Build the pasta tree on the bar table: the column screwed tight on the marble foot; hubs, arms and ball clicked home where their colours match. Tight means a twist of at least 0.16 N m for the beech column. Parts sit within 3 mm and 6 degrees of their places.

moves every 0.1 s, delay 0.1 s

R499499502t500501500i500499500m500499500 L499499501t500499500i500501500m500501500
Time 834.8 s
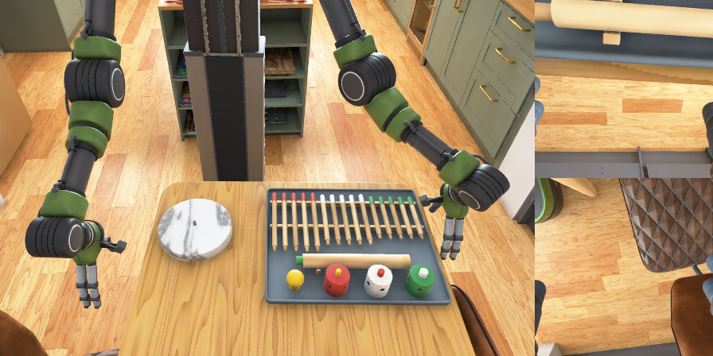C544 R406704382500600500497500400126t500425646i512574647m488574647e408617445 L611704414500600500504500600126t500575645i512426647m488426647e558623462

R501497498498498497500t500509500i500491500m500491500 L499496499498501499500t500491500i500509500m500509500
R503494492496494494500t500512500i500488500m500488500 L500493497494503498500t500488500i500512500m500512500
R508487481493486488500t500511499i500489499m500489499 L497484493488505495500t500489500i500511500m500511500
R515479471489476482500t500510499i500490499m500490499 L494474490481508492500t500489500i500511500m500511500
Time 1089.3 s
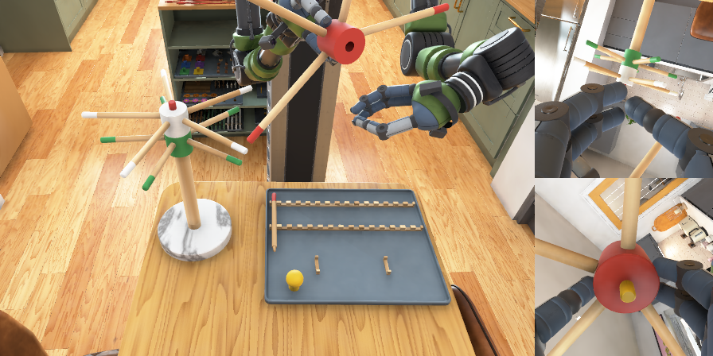C544 R525568398539494408550585516042t500471644i512530646m488530647e490643513 L540604395412539527481524405002t500511644i512492646m488492646e594615475

L470565517542485479500m500497500
L468569519542481476500
L468570519540478473500
L468571520536476471500t500499500i500501500m500501500
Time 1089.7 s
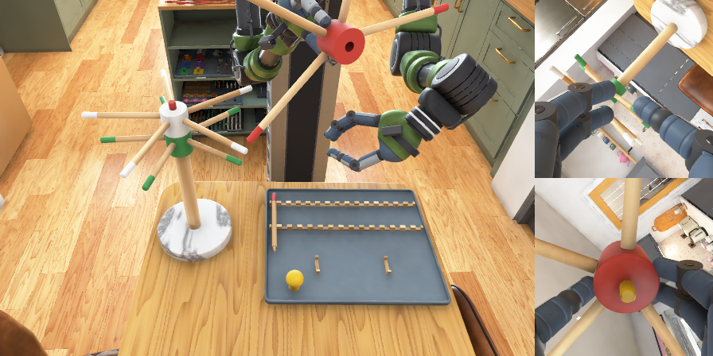C544 R525568397539494408550585516042t500471644i512530646m488530647e490643513 L531625400416543534504566425015t500517645i512485647m488485647e587616477

L468571521532475469500
L468571523526473466500
L468570523520472464500
L469570525512472462500
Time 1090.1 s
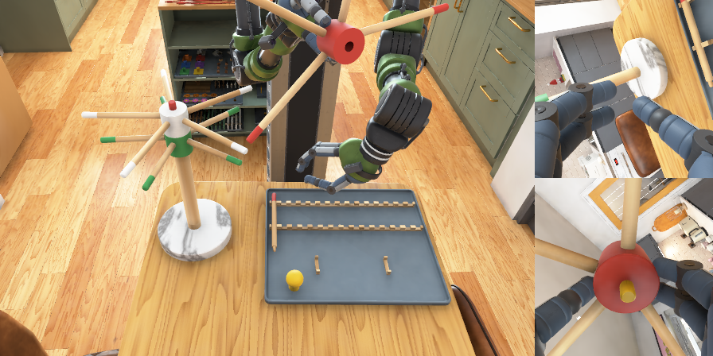C544 R525568398539494408550585516042t500471644i512530646m488530647e490643513 L521649406424558530546580462013t500516645i512486647m488486647e577616479

L469569525506473461500
L471566526498475463500
L474561525492479466500
L480549522489484473500
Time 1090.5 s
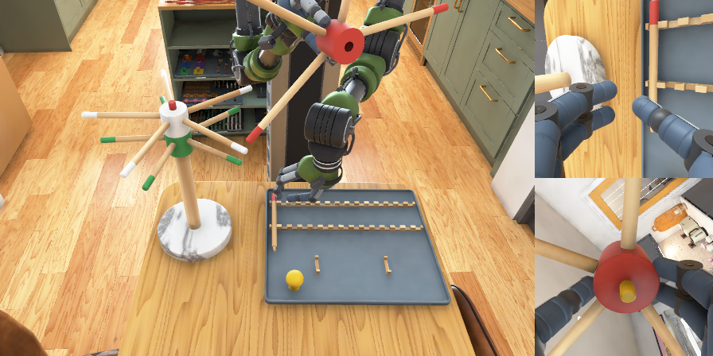C544 R524568398539494408550585516042t500471644i512530646m488530647e490643513 L511673414447583517583555490013t500516645i512486647m488486647e564616484

L486535516490489481500
L493519510493494489500
hold
hold
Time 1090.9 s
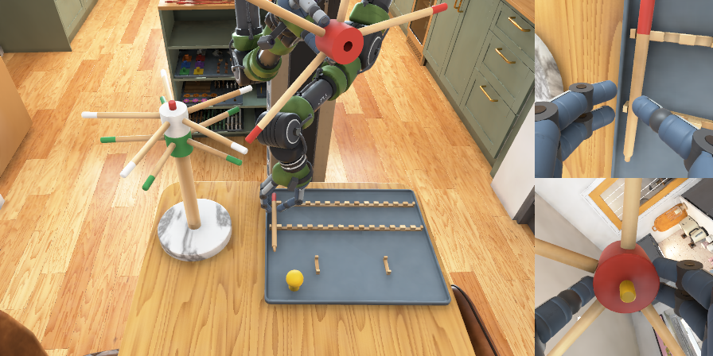C544 R524568398539494408550585516042t500471644i512530646m488530647e490643513 L505687419469595501595531499013t500516645i512486647m488486647e555616489

hold
hold
hold
L501506502
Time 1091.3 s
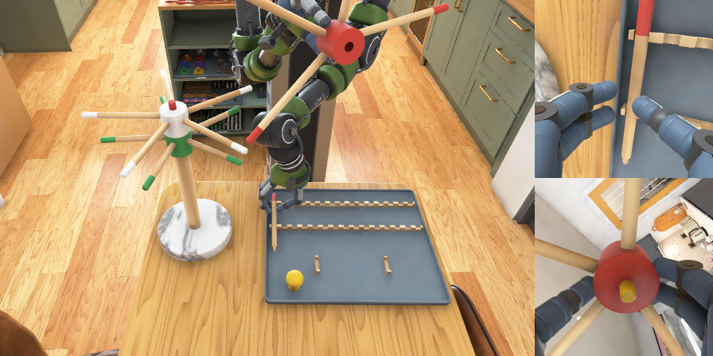C544 R524568397539494408550585516042t500471644i512530646m488530647e490643513 L505688419471596500596529499013t500516645i512486647m488486647e555616489

L502514501
L503521501
L503523501
L502520501
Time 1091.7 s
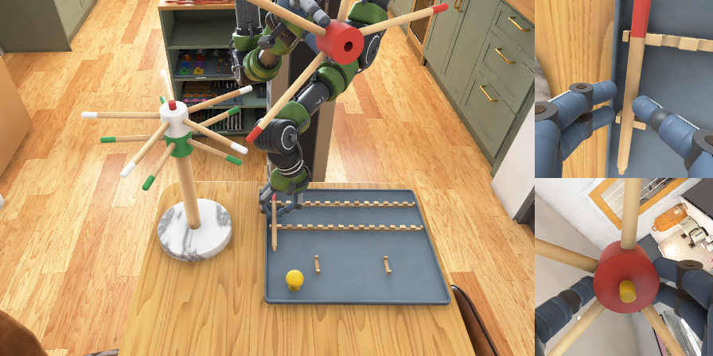C544 R524568398539494408550585516042t500471644i512530646m488530647e490643513 L506693420471596500596529499013t500516645i512486647m488486647e554615489

L501515501t500496500i500505500m500504500
L501510502t500495500i500506500m500505500
L501510503t500502501i500501500m500502500
Lt500492496i500509496m500508496
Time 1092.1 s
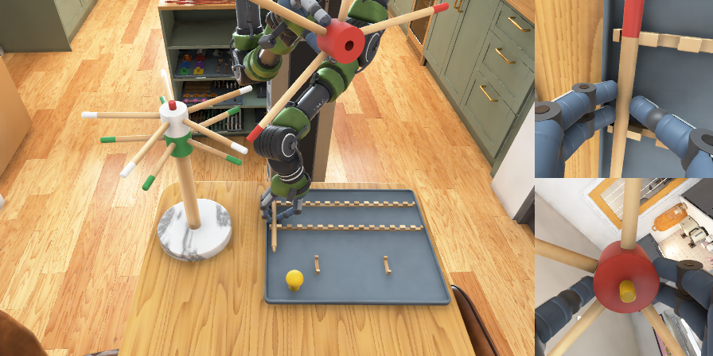C544 R525568398539494408550585515042t500471644i512530646m488530647e490643513 L506696419470596500596530499008t500512645i512488647m488487647e553613487

L501508502501500500500t500481490i500517492m500517492
L500505502t500473484i500524488m500523488
L501500502t500475485
L501490503
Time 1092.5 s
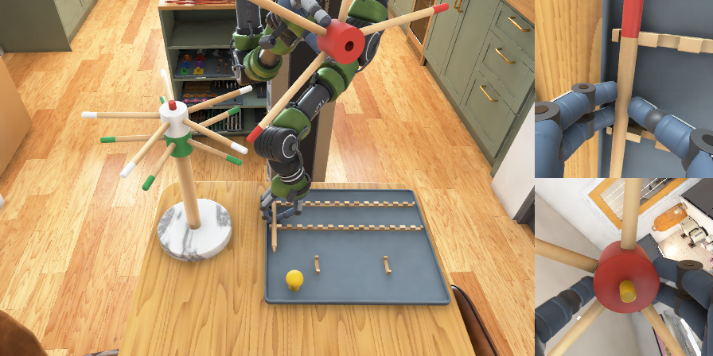C544 R524568398539494408550585516042t500471644i512530646m488530647e490643513 L506697419470595500595530499005t500510643i512488646m488488646e553612486

L502478502501500501500
L505462498503503505500
L511451493506506511500
L518441487509512520500
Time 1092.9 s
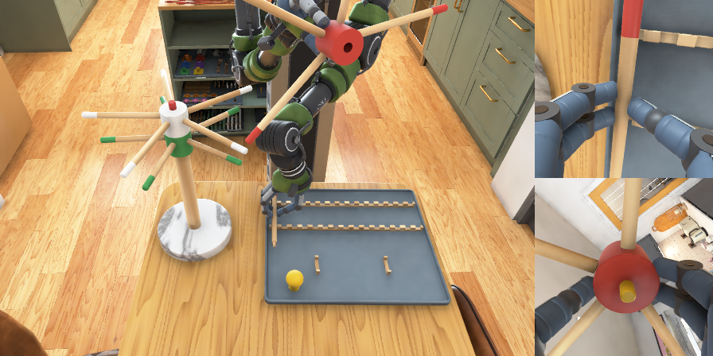C544 R524568397539494408550585516042t500471644i512530646m488530647e490643513 L506690419468595503595532499005t500510643i512488646m488488646e555616488

L526436481510518529500
L531432477506524535500
L534430476499528539500
L536428477490530539500
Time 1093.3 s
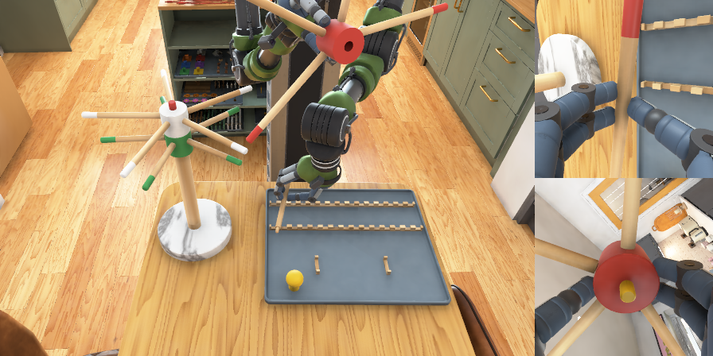C544 R524568397539494408550585516042t500471644i512530646m488530647e490643513 L513668412442579520578561485005t500510643i512488646m488488646e565617484

L536428479483530539500
L536428481476529536500
L536428482470528534500
L536428482464526531500
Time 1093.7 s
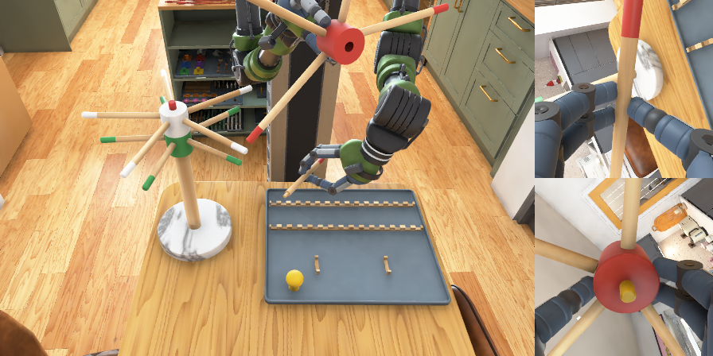C544 R524568398539494408550585516042t500471644i512530646m488530647e490643513 L524644405422554532536580451005t500510643i512488646m488488646e578617480

L536428482460523529500
L535429483456520527500
L533430484455517524500
L528435487459513519500
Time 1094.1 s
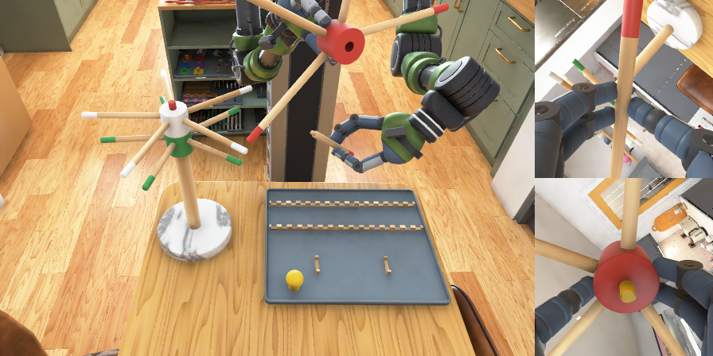C544 R525568397539494408550585516042t500471644i512530646m488530647e490643513 L536620399415542532495553415005t500510643i512488646m488488646e589617478

L521443490465509514500
L511458494477505509500
L503473498487502506500
L499486500495501503500
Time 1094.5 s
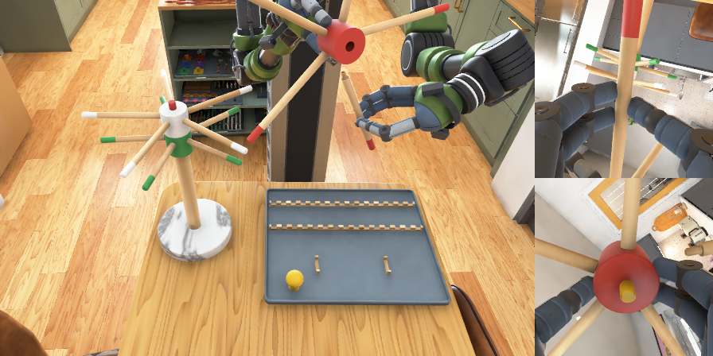C544 R525568398539494408550585516042t500471644i512530646m488530647e490643513 L542603395412539526479517404005t500510643i512488646m488488646e595616476

L499494501
hold
hold
hold
L499496501
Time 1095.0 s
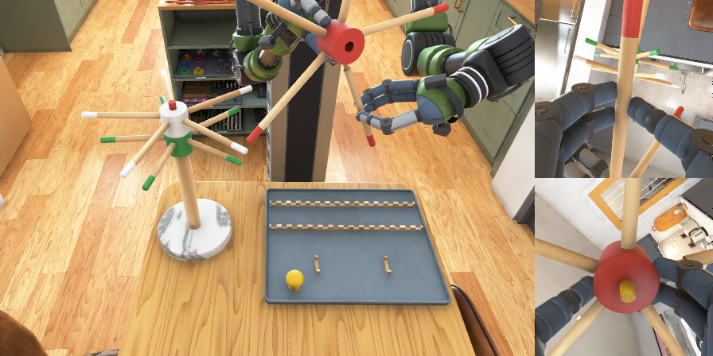C544 R525568397539494408550585516042t500471644i512530646m488530647e490643513 L542601395411538525479514403005t500510643i512488646m488488646e595615476

L498493501
L496489501
L495488501
L495487501500500499500
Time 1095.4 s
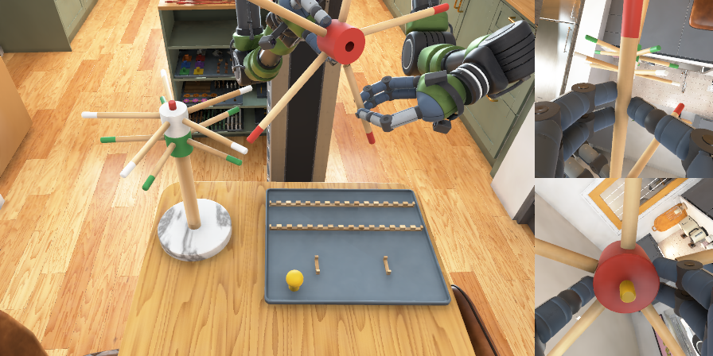C544 R525568398539494408550585516042t500471644i512530646m488530647e490643513 L541598394411538525479514403005t500510643i512488646m488488646e595614475

L494487501
R502502502 L494486501
R503505502 L494486501
R504507502 L495488501
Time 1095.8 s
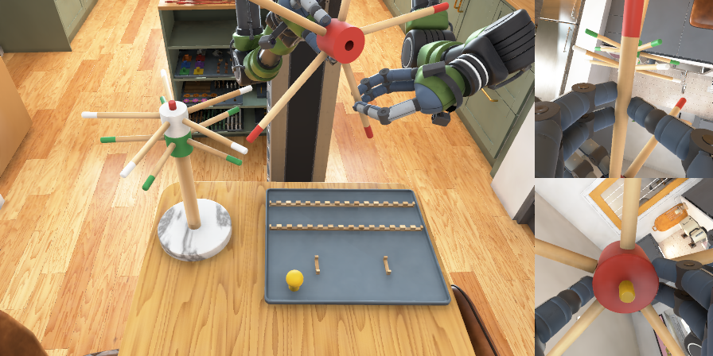C544 R525568398539493408550585515042t500470644i512529646m488529647e490643513 L540595394412539525479515403005t500510643i512488646m488488646e594613473

R504508501t500532488i500477493 L495489502
Ri500480494m500480493 L496491502
Ri500482495m500482494
hold
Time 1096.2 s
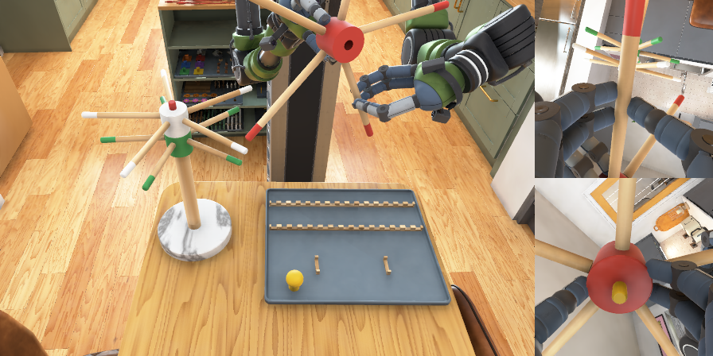C544 R525568398538493408550585514042t500466645i512524644m488525646e490643514 L539594394412540525479515403005t500510643i512488646m488488646e593612473

L497493502
R501501501 L499497502
R500498501 L500501502
R499496501 L501503502
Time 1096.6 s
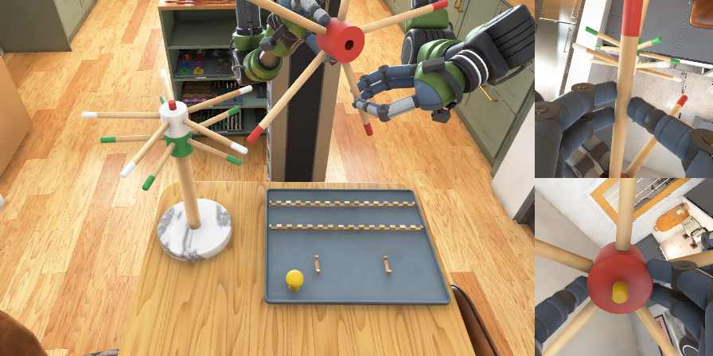C544 R525568398538493408550585514042t500466645i512525645m488526646e490643514 L539594394412540525479515403005t500510643i512488646m488488646e593612473

R499496501 L501503502
Rt500535486m500479493 L501503502
hold
Rt500532487i500476494m500475492
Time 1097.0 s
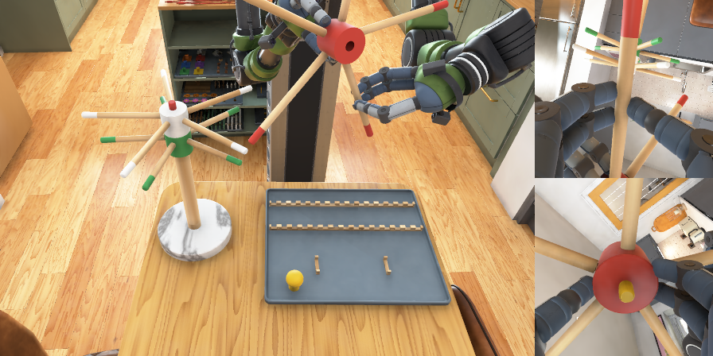C544 R524568397539494408550585516042t500471644i512530645m488530647e490643513 L540595394411539525479514403005t500510643i512488646m488488646e594612473

hold
L500499502
hold
hold
hold
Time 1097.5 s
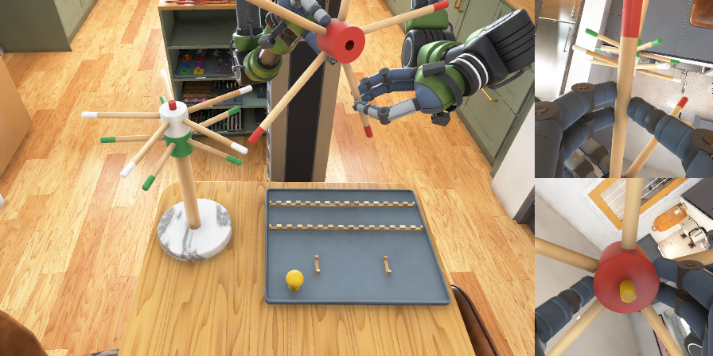C544 R524568398539494408550585516042t500471644i512530646m488530647e490643513 L540595394411539525479514403005t500510643i512488646m488488646e594613473

R499499501
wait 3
L500497501499500499500
L499495501
R502502502 L498491501
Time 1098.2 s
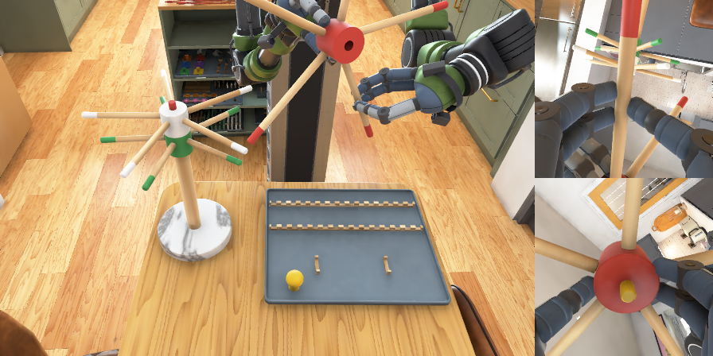C544 R524568397539494408550585516042t500471644i512530646m488530647e490643513 L540595394412539525479514403005t500510643i512488646m488488646e594613473

R504506502 L496489501
R505508502 L495488501
R504508501 L495489501
R504507501i500479494m500478493
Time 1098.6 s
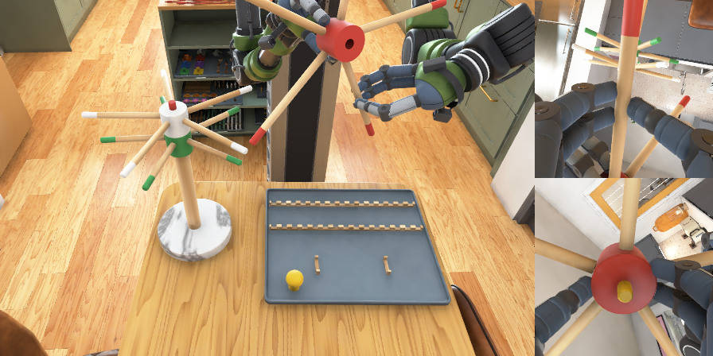C544 R524568398538493408550585515042t500468644i512527646m488528646e490643514 L540594394412541525479514403005t500510643i512488646m488488646e593612472

Ri500479493m500478492
hold
R503505501 L497493502
R501501500 L499497502
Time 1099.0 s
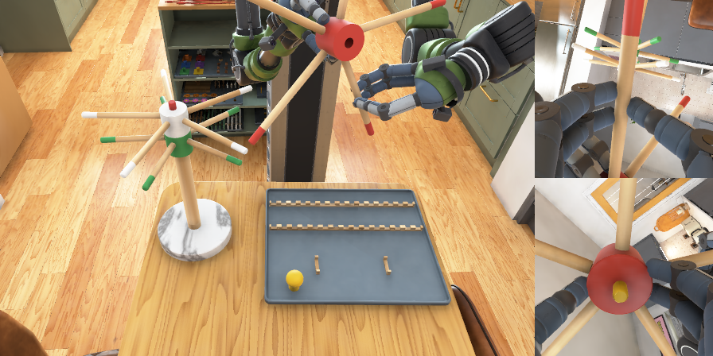C544 R524568398538493408550585514042t500466645i512525645m488525646e490643514 L539593394412541525479514403005t500510643i512488646m488488646e593611472

R499497500 L501501503
R499496500 L501503502
R499496501 L501503502
Rt500533488i500476492m500476492 L501503502
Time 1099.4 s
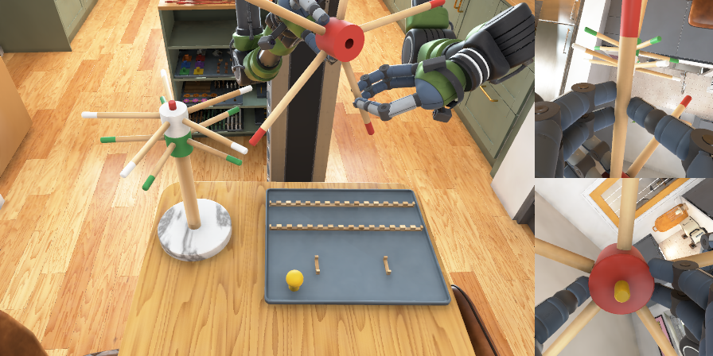C544 R524568397539494408550585515042t500468644i512527646m488527646e490643513 L540594394412540525479514403005t500510643i512488646m488488646e594612473

hold
Rt500531489i500473492m500473491
hold
hold
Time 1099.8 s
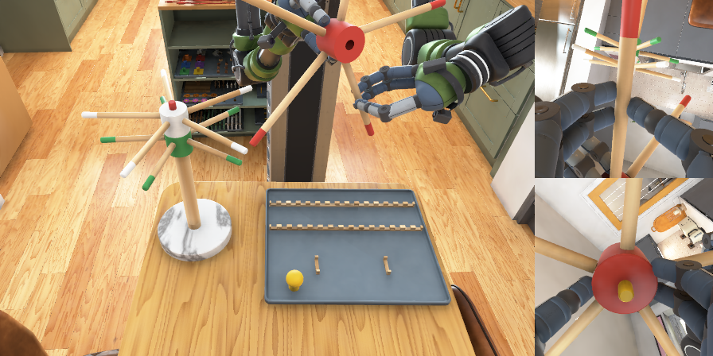C544 R524568397539494408550585516042t500470644i512529646m488529646e490643513 L540594394412540525479514403005t500510643i512488646m488488646e594612473

L501501502500500499500
L501500503500500498500
R502502502 L499496503
R503506502 L497492502
R504508502 L496491502
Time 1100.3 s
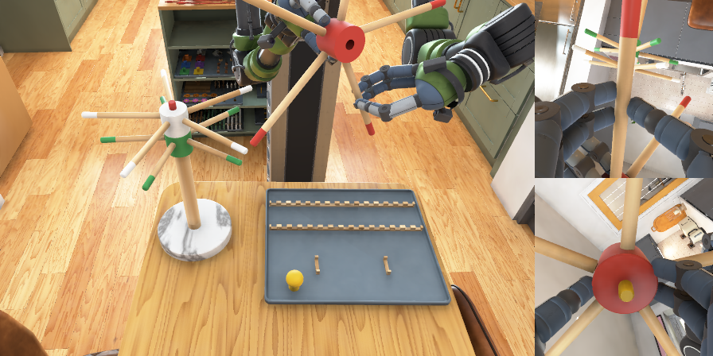C544 R524568397539494408550585516042t500470644i512529646m488529647e490643513 L540594394412541525479514403005t500510643i512488646m488488646e594612473

R504508501 L495491501
R504507501t500534487i500477492m500477491 L496491501
Rt500536487i500480493m500479493
hold
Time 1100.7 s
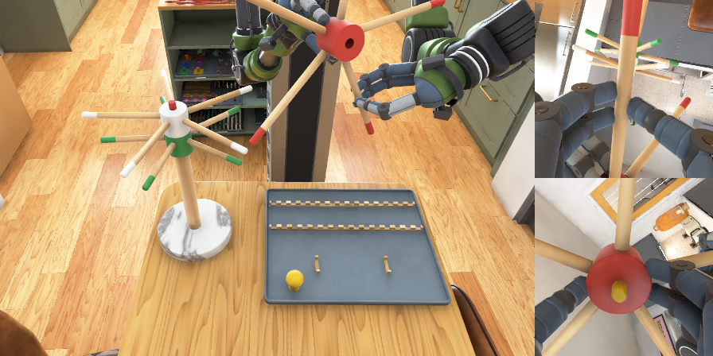C544 R525568398538493408550585514042t500465645i512524646m488525646e490643514 L540593394413542525479515403005t500510642i512488646m488488646e593611472

L497493502
R501502500 L499498502500500501500
R499497500 L501502502
R498496500 L502503502
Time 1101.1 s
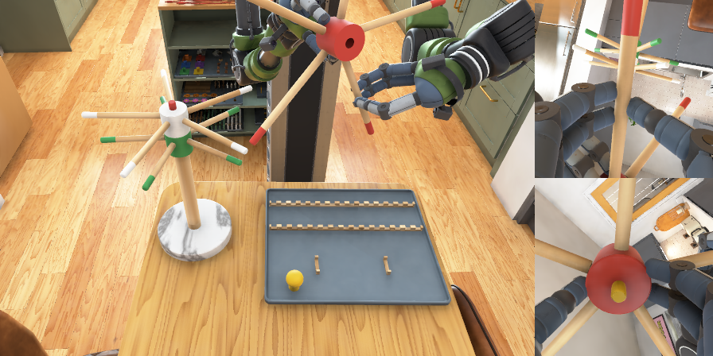C544 R525568398538493408550585514042t500465645i512524646m488525646e490643514 L540593394413542525479515403005t500510642i512488646m488488646e593611472

R498496501 L502504502
Rt500533488i500476492m500476491
hold
Ri500473491m500473490
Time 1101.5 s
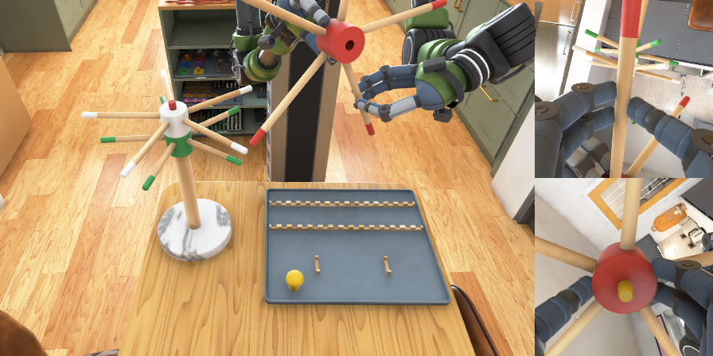C544 R524568397539494408550585516042t500470645i512529646m488529647e490643513 L540594394412541525479515403005t500510643i512488646m488488646e594612473

L501501502
hold
R500497501
R499496501 L502503502
R498495501 L502505502
R498494501
